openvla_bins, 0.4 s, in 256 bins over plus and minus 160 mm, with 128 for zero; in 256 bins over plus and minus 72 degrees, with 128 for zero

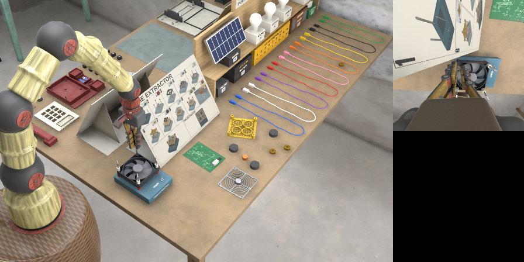R -238 48 1929, 0 71 70, 84 38 -38, 10. Base. Camera 2323, 0 -71 -70

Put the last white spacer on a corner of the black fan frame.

129 148 147 128 128 128 0 128 128 128
